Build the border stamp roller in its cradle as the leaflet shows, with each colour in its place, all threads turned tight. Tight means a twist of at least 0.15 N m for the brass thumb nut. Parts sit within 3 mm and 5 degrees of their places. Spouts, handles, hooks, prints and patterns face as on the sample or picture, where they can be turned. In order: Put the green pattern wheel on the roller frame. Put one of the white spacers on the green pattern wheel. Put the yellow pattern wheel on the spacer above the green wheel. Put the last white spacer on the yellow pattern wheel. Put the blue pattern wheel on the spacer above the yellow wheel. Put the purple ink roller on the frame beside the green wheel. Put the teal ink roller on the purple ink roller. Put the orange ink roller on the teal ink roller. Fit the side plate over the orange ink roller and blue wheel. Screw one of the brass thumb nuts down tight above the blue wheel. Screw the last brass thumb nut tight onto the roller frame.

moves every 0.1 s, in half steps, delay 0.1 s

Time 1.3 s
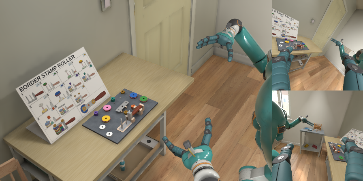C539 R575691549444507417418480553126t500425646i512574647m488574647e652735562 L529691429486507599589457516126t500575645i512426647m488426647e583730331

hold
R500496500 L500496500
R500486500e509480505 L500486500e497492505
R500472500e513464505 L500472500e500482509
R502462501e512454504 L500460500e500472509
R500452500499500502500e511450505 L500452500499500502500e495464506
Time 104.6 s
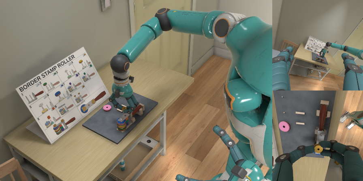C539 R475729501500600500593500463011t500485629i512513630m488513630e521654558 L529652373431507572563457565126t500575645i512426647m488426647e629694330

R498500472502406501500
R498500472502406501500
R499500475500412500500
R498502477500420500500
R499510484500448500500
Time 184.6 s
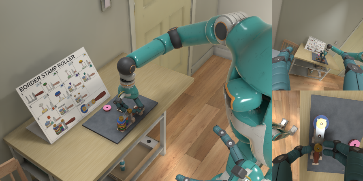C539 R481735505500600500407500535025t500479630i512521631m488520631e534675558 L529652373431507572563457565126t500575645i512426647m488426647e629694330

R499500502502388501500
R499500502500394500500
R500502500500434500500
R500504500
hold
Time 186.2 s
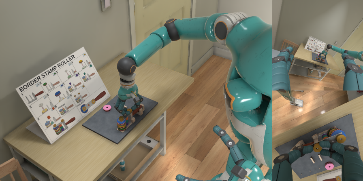C539 R480735506500600500416500446014t500481630i512512631m488513631e531668560 L529652373431507572563457565126t500575645i512426647m488426647e629694330

Rt500514492i500491493m500489494
Rt500513493i500490494m500489494
Rt500512494i500489495m500489495
Rt500512494i500489495m500488494
Ri500489494
Rt500513493m500487493
R500500500500516500500t500513492
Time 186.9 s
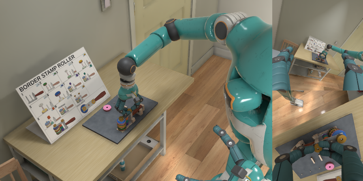C539 R480735506500600500416500446010t500484629i512510630m488512630e531668560 L529652373431507572563457565126t500575645i512426647m488426647e629694330

R500500500500546500500t500514492i500489493
R500500500500550500500t500515491i500488493m500486492
R500500500498526499500t500516490i500487492m500484491
Rt500516490
Rm500484490
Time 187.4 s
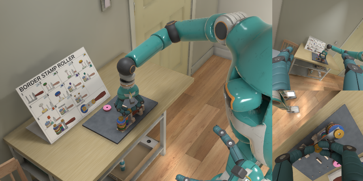C539 R480735506501600500404501471009t500485628i512509630m488512630e531670560 L529652373431507572563457565126t500575645i512426647m488426647e629694330

hold
R500500500500512500500
R500500500500530500500
R500500500500532500500
hold
R502500501500506500500
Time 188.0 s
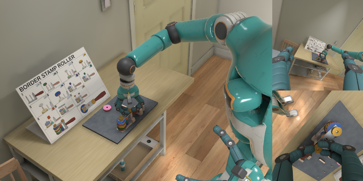C539 R480735506500600500401500486008t500485628i512508630m488512630e532671559 L529653373431507572563457565126t500575645i512426647m488426647e629694330

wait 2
R500500500500500500500t500513492i500492495m500486492
Rt500505497i500497498m500494497
Rt500499500i500501500m500500501
Rt500498500i500502500m500501500
Rt500497500i500503500m500502500
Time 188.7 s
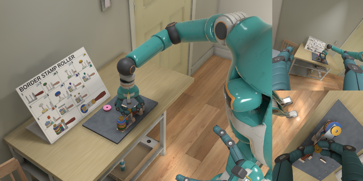C539 R480735506500600500401500488010t500484628i512509630m488513631e532672559 L529652373431507572563457565126t500575645i512426647m488426647e629694330

R501500503t500496500i500504500m500503499
Rt500489501i500516500m500511499
Rt500488502i500522500m500516499
Rt500491501i500521499m500516499
Rt500496501i500509500m500507500
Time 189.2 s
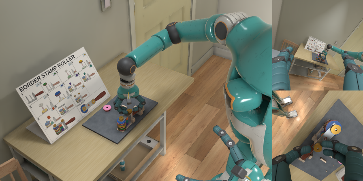C539 R481735506501600500401501488031t500474630i512521630m488523630e532671559 L529653373431507572563457565126t500575645i512426647m488426647e629694330

Ri500501500m500501500
Ri500497501m500497501
Rt500500499
Rm500499500
R498498499
R500486500
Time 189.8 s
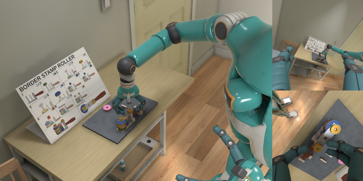C539 R480735506500600500401500488042t500470630i512529631m488529631e532671559 L529652373431507572563457565126t500575645i512426647m488426647e629694330

R502470501
R508446511
R517428524
R529428539
R537438550
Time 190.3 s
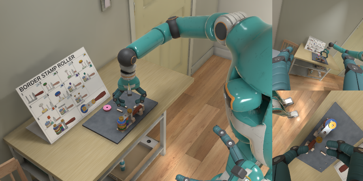C539 R482724508500600500401500488042t500470629i512529631m488529630e533665563 L529652373431507572563457565126t500575645i512426647m488426647e629694330

R532454543
R521470529
R509486513
R503496504
hold
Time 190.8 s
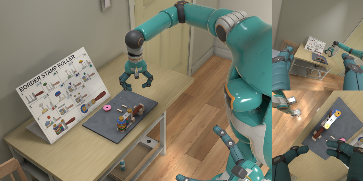C539 R489713518500600500401500488042t500470629i512529631m488529630e541653572 L529652373431507572563457565126t500575645i512426647m488426647e629694330

hold
hold
hold
hold
hold
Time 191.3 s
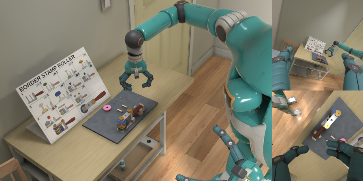C539 R489713518500600500401500488042t500470629i512529631m488529630e541653572 L529652373431507572563457565126t500575645i512426647m488426647e629694330

hold
hold
hold
hold
hold
